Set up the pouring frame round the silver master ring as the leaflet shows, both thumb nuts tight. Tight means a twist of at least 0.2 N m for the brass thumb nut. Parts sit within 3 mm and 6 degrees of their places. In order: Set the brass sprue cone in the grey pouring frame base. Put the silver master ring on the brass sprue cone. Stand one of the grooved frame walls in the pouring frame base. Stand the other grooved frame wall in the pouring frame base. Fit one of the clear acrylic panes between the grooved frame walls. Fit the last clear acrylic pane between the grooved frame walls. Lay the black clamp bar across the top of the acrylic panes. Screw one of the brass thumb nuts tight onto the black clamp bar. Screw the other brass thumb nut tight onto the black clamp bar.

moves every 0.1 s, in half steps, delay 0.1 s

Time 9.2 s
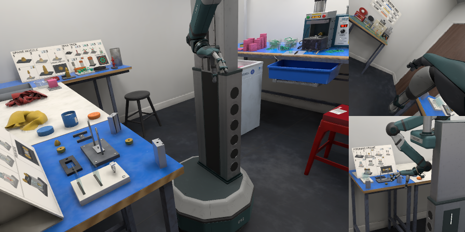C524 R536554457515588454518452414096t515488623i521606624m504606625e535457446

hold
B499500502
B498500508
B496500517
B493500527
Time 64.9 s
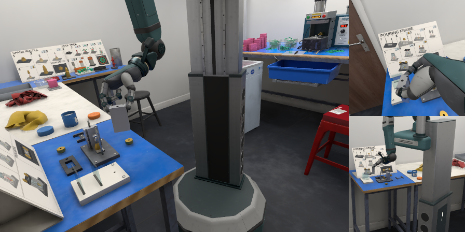C524 R452548387505562422400500494024t515520624i516571626m506545563e471428427

R421484540500518500500
R438500534500514500500
R460516523500510500500
R482524512
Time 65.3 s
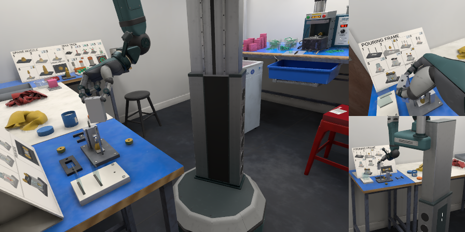C524 R438545394496562422400500505024t515520624i516571626m506545563e466426432

R495522505
hold
hold
R498498500
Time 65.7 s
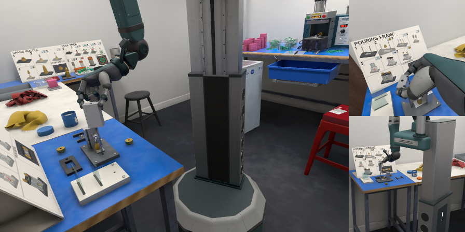C524 R436549395495562422400500507024t515520624i516571626m506545563e464430433

hold
R498502500
R496504501500502500500
R494508501500502498500
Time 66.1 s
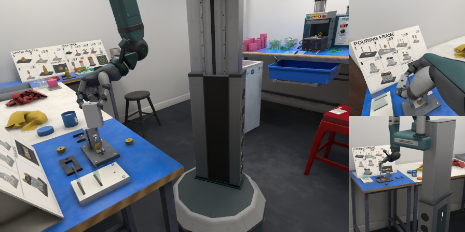C524 R435549395495562422400500507024t515520624i516571626m506545563e464431433

R494510501
R498510500
R500510502
R500508502
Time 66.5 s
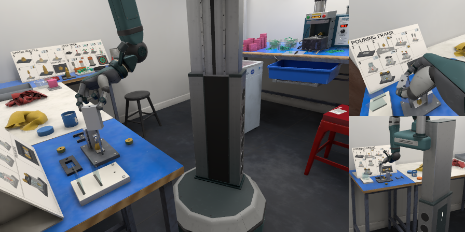C524 R434551395495562422400501508024t515520624i516571626m506545563e464432434

hold
hold
R500512500
R500524500502500500500
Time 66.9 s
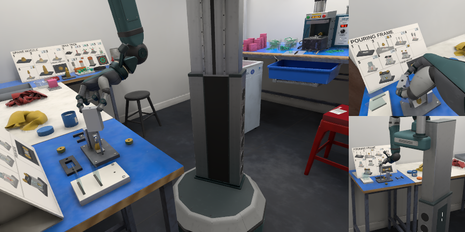C524 R434553395494562422400501508024t515520624i516571626m506545563e464434434

R500522498512494499500
R497510497526488498500
R497502495539480500500
R497500495546472502500
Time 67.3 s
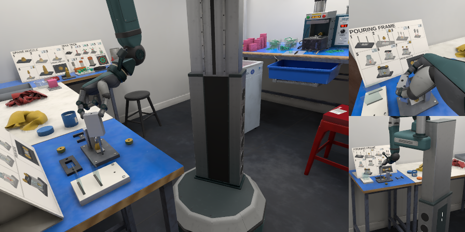C524 R434557395499571430400501502024t515520624i516571626m506545563e464434434

R496498493548466504500
R496498493546462506500
R498498492543460509500
R498498492539456512500
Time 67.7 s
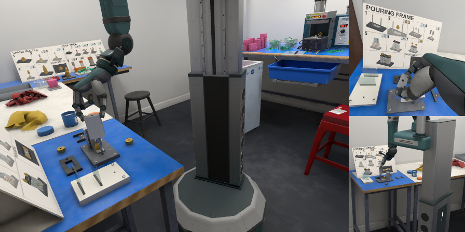C524 R434558395510590458402500478024t516520624i516571626m506545563e465425433

R500496492536456513500
R501496494530460514500
R499496496521470510500
R500498498514480507500
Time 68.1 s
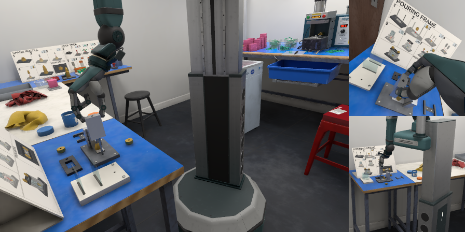C524 R434558394509599485414500449024t516520624i516571626m506545563e466420432

hold
R500498500502496502500
hold
hold
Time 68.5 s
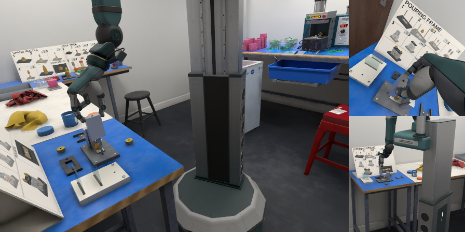C524 R434558394508599489417500445024t516520624i516571626m506545563e466420432

R500512500
R498528500502498502500
R498540502
R498544502
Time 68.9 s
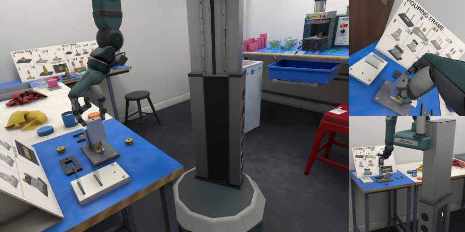C524 R434561394507599490417500444024t516520624i516571626m506545563e466423432

R500546502
R500544500
R500534500
R498522500500500502500
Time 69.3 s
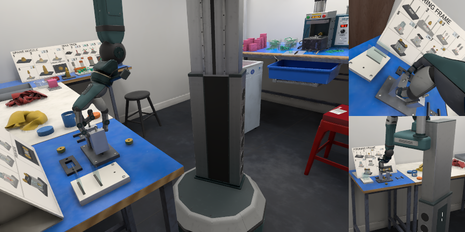C524 R434571394507599490417500444024t516520624i516571626m506545563e466432432

R498510500
hold
hold
R498502500500500500500t500509499i500492499
Rt499500500i500499500
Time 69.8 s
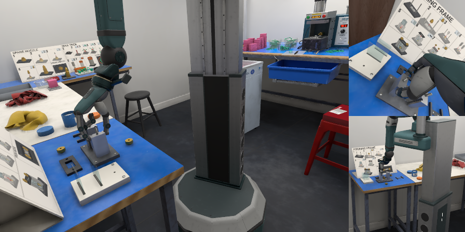C524 R434573394507599490417500444024t516519624i516571626m506545563e466435432

Rt500498500i500502500
Rt500496500i500504500
R500500502t500492500i500510500m500499503
Rm500499506
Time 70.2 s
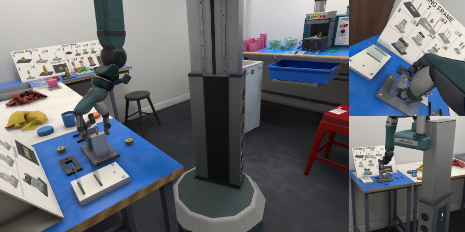C524 R434573394507599490417500444028t515516625i515573626m506545563e466435432

Rt500497500
Rt500501500i500501500m500500506
Rm500500505
Rm500499505
